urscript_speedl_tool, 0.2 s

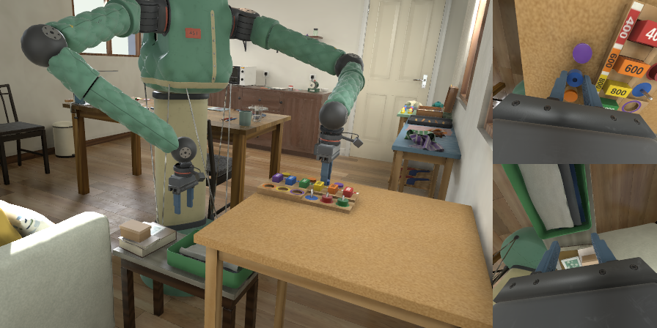R -195 511 1174, 0 100 0, -46 0 -89, 60. L 276 363 1111, 0 100 0, -46 0 -89, 29. Base. Camera 1151, 1 28 96, 100 -5 0

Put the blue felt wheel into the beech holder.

speedl(in_tool([0.000, 0.000, 0.000, 0.00, 0.00, 0.00]), a=5) # right
rq_move(117) # right
speedl(in_tool([0.003, 0.004, -0.074, 0.00, 0.00, 0.00]), a=5) # left
rq_move(198) # left
set_base([0.000, 0.000, 0.00])
